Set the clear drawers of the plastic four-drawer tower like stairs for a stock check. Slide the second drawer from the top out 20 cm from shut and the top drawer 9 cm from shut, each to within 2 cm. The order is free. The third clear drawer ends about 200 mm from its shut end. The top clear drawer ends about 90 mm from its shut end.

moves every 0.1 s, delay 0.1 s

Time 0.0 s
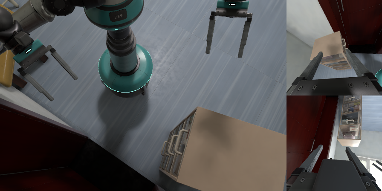C574 R443653298558556441567508574080e368672347 L561647323493556417409531529080e588663412

hold
R501502498
R504504496499499501500
R509509492498496503500
R513514487496494505500
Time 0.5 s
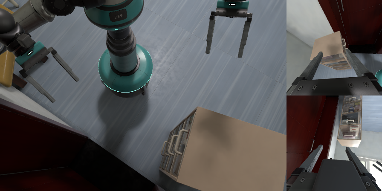C574 R445655296558557442565511576080e368671347 L561647323493556417409531529080e588663412

R518519481495492507500
R523524477493489509500
R526527476492488510500e507495486
R528529477492487511497e517510476
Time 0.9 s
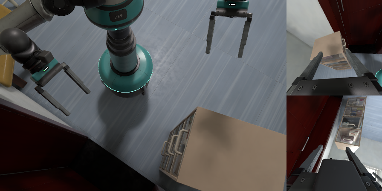C574 R454665287559559445551526582080e368668344 L561647323493556417409531529080e588663412

R529530478492487511500
R530532480492487511491
R530532483492487511500
R530533485492487510492
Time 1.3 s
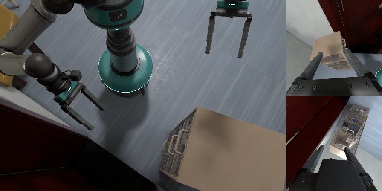C574 R467679278559563450527543586071e380677333 L561647323493556417409531529080e588663412

R530533488492488510500
R530534491492488511494
R530534493492488511500
R531535495492487510493
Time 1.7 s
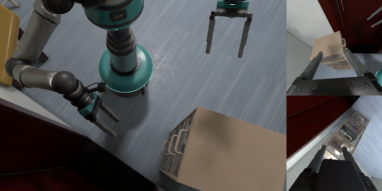C574 R480695273558567453503556583057e391684327 L561647323493556417409531529080e588663412

R531535498492487510500
R530535500492488511493
R530535503492488511500
R531536505492488511493
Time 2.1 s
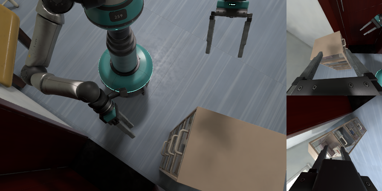C574 R492709273555570456480563575042e399689324 L561647323493556417409531529080e588663412

R530536506492488511500
R530535505492487510493
R530535504493487510500
R529536504493488511494
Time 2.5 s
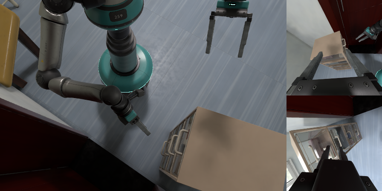C574 R507727275551575458453566559028e414694322 L561647323493556417409531529080e588663412

R529537503492488511500
R529536501492487510500
R527536498492487510500
R526537496493488511500
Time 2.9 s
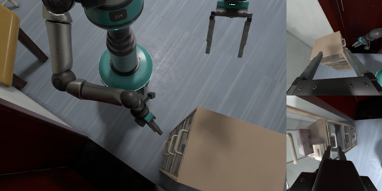C574 R519741275548577458435563543022e424696321 L561647323493556417409531529080e588663412

R523534494494490509500
R518527493495493506500
R511520493497496503500
R507513495499498501500
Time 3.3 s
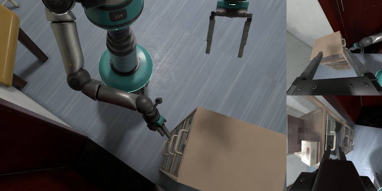C574 R528755272544579457423557527022e440696322 L561647323493556417409531529080e588663412

R503507497
R501502499
hold
hold
R501502499
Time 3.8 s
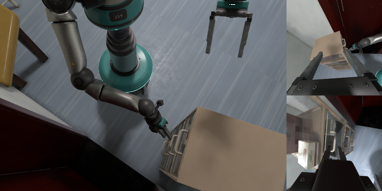C574 R529757271544579457423557527022e442697323 L561647323493556417409531529080e588663412

R502505497
R504509495
R506512493
R509516491
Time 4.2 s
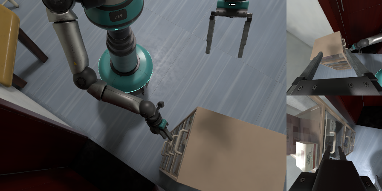C574 R531761269544579457423557527022e446696324 L561647323493556417409531529080e588663412

R510519490
R509518491
R507514493501500500500
R505510495
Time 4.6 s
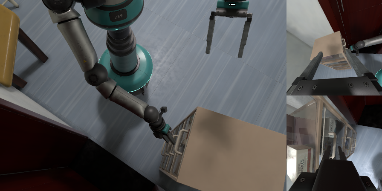C574 R534768265544579458423557527022e458695327 L561647323493556417409531529080e588663412

R503506497
R501503499
hold
hold
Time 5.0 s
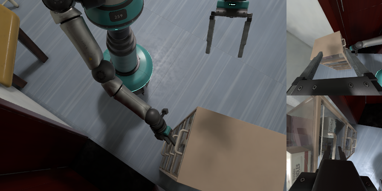C574 R535770264544579458423557527022e463693329 L561647323493556417409531529080e588663412

R500500500500500500478
hold
hold
hold
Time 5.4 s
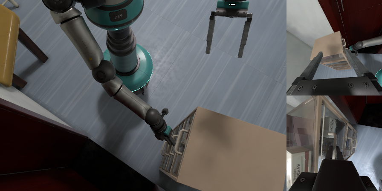C574 R536770264544579458423557527010e463693329 L561647323493556417409531529080e588663412

hold
hold
R496501501
R493501502
R487501504
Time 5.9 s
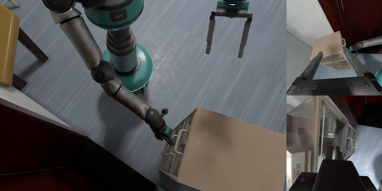C574 R535770264544579458423558526010e460694328 L561647323493556417409531529080e588663412

R481500505
R474500507500501501500
R469500509e458513497
R465500510
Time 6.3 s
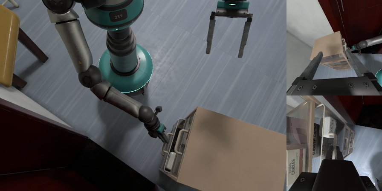C574 R525770268544579458422557526010e444699326 L562647323493556417409531529080e588663412

R462500511
R461499511
R461499511
R461499510
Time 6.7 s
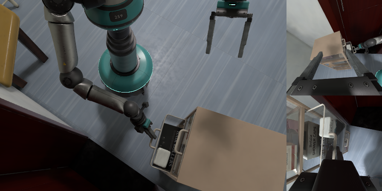C574 R509770274544579458422557526010e425702327 L561647323493556417409531529080e588663412

R461499510500501500500
R463499509
R467499508
R473499506
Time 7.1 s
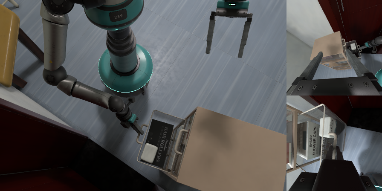C574 R494770279544579458422557526010e409702330 L561647323493556417409531529080e588663412

R478499504
R484499502
R489499500500501500513
hold
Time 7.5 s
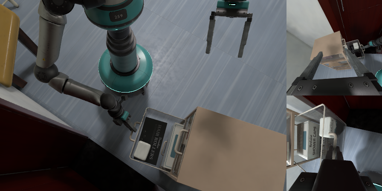C574 R488770281544579457423557527015e403701332 L561647323493556417409531529080e588663412

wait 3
R500500500
hold
hold
R498497502
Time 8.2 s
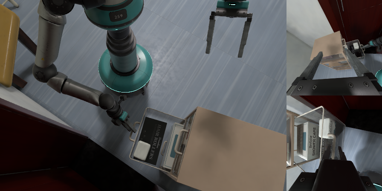C574 R487770281544579457423557527023e403700332 L561647323493556417409531529080e588663412

R496492504
R493484507
R491476509
R495467508
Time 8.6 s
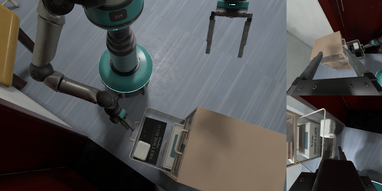C574 R484763284544579457423557527023e398698333 L561647323493556417409531529080e588663412

R501460506
R509455501
R514452497499500501500
R518451496
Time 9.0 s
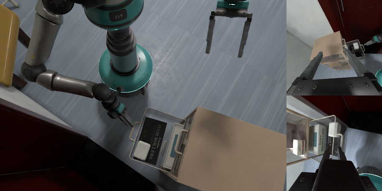C574 R487746285544579457423557527023e396693330 L561647323493556417409531529080e588663412

R519451496499501500500
R521454495499501500500
R523457493
R525462492
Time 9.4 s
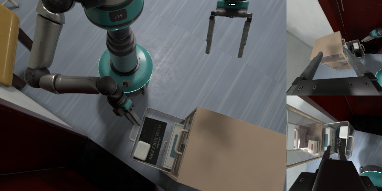C574 R497723282543579455423557527023e406687320 L561647323493556417409531529080e588663412

R528467491499501500500
R532472490
R535475489499501501500
R537480487
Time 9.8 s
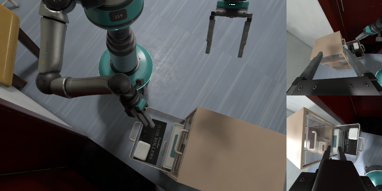C574 R511710278542578454423557527023e421681313 L561647323493556417409531529080e588663412

R538485487499500500500
R534489488
R528493490
R519496494
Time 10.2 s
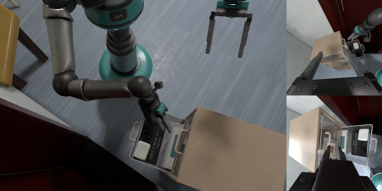C574 R526705272541578453422557527023e437676311 L561647323493556417409531529080e588663412

R512498496
hold
hold
R500500500
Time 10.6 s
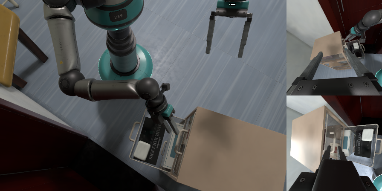C574 R529704271542578453423557527023e440676311 L561647323493556417409531529080e588663412

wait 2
R501502499
R502505498
R504509495
R507513493
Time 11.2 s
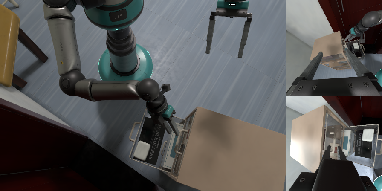C574 R530706270542578453423557527023e441676311 L561647323493556417409531529080e588663412

R509517491
R510518489
R509517489
R507514491
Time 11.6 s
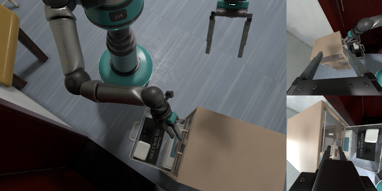C574 R534714265542578453423557527023e445678313 L561647323493556417409531529080e588663412

R505510495
R503506497
hold
hold
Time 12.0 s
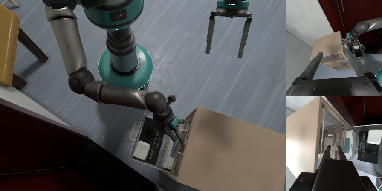C574 R535717264542578453423558527023e447678313 L561647323493556417409531529080e588663412

R500500500500500500477
hold
hold
hold
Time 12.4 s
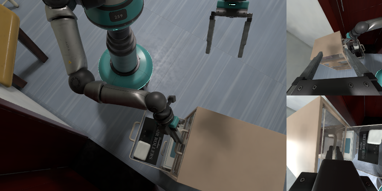C574 R535717264542578453423558526010e447678313 L561647323493556417409531529080e588663412

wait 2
R497501501
R494500502
R487500504
R482500506
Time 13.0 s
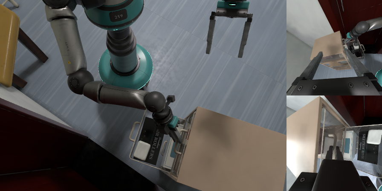C574 R533717264542577453423558526010e444679313 L562647323493556417409531529080e588663412

R476500508
R472500509e473508500
R470500510
R471500510
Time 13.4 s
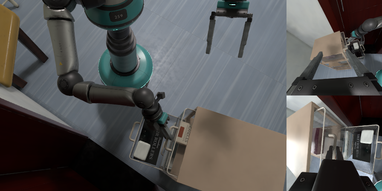C574 R523717268542577453423558526010e433682313 L561647323493556417409531529080e588663412

R475500508
R479500506
R485500504
R490500503501501501513
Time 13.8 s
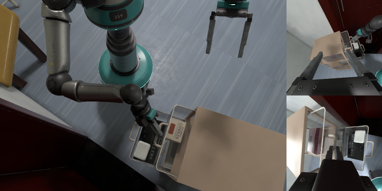C574 R515717271542577453423558526010e425683314 L561647323493556417409531529080e588663412

R494500501
hold
hold
hold
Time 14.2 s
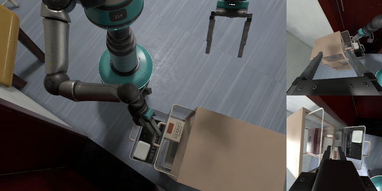C574 R513717271541578453422557527023e424683314 L561647323493556417409531529080e588663412

hold
R499497502
R497494504500500500509
R493488507
R491482510500500500539
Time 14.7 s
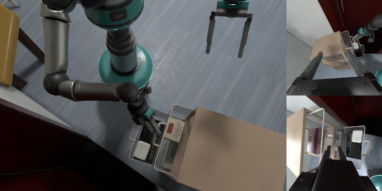C574 R513716272541578453422557527023e423682313 L561647323493556417409531529080e588663412

R488477513
R486474515500500500540
R487476515
R490480512
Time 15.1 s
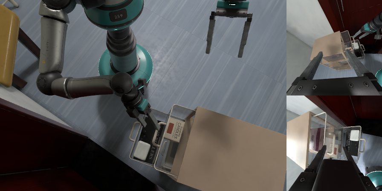C574 R507705279541578453423557527062e418678312 L561647323493556417409531529080e588663412

R493486507
R496492505
hold
R500499501
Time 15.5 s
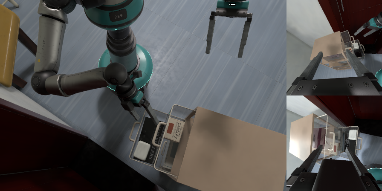C574 R504699282541578453422557527080e416676312 L561647323493556417409531529080e588663412

hold
hold
hold
hold
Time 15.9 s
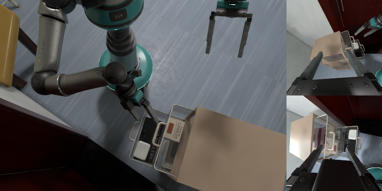C574 R504699282541578453422557527080e416676312 L561647323493556417409531529080e588663412

hold
hold
hold
hold
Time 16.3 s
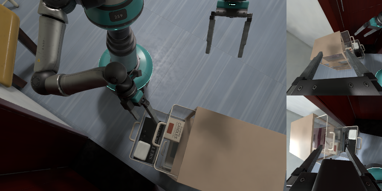C574 R504699282541578453422557527080e416676312 L561647323493556417409531529080e588663412

done
